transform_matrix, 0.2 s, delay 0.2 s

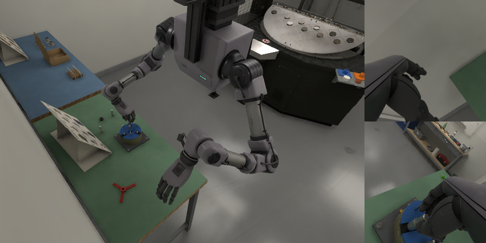R 248 -362 137, 0 3 -100, -39 92 3, 18, tips 15 30 125, 22 64 125, 5 63 126, -11 40 66, -27 38 60. L 441 270 409, 0 0 -100, -100 0 0, 96, tips 15 12 123, 26 -105 124, 5 -106 125, -16 -106 122, -40 -102 103. Base. Camera 722 572 1193, -49 -48 -72, -74 68 5
right matrix: -0.922 -0.388 0.003 0.248 -0.388 0.921 0.033 -0.362 -0.016 0.029 -0.999 0.137; gripper: 0.018; thumb: 0.015 0.030 0.125; index: 0.022 0.064 0.125; middle: 0.005 0.063 0.126; ring: -0.011 0.040 0.066; little: -0.027 0.038 0.060
left matrix: 0.000 -1.000 0.000 0.441 -1.000 0.000 0.002 0.270 -0.002 0.000 -1.000 0.409; gripper: 0.096; thumb: 0.015 0.012 0.123; index: 0.026 -0.105 0.124; middle: 0.005 -0.106 0.125; ring: -0.016 -0.106 0.122; little: -0.040 -0.102 0.103
base: 0.000 0.000 0.000

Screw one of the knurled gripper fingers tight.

right matrix: -0.876 -0.482 -0.012 0.248 -0.482 0.876 0.031 -0.363 -0.004 0.033 -0.999 0.138; thumb: 0.016 0.030 0.124; ring: -0.012 0.041 0.065
left matrix: 0.000 -1.000 0.000 0.440 -1.000 0.000 -0.001 0.269 0.001 0.000 -1.000 0.410
